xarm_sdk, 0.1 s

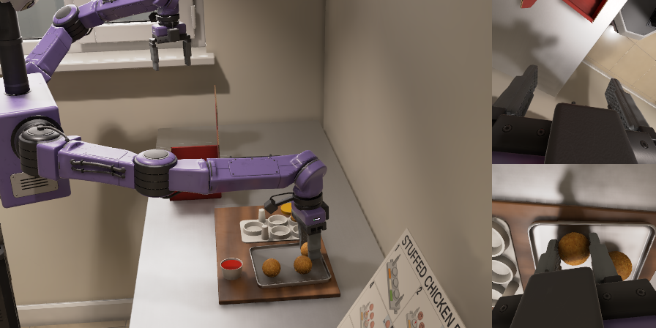R 622 -527 40, 5 0 -100, -7 -100 0, 40. L 521 210 327, 0 0 -100, -100 -7 0, 94. Base. Camera -20 -1754 880, 34 85 -41, 92 -38 -3
right.set_servo_cartesian([621.6, -526.9, 39.7, -179.9, -2.9, -4.0])
right.set_gripper_position(364)
left.set_servo_cartesian([521.0, 210.3, 327.3, -179.8, -0.1, -85.8])
left.set_gripper_position(850)
base.move(0.0, 0.0, 0.0)

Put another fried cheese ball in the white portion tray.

right.set_servo_cartesian([621.0, -526.3, 55.4, -179.9, -3.0, -4.0])
right.set_gripper_position(347)
left.set_servo_cartesian([521.0, 210.2, 327.4, -179.8, -0.1, -85.8])
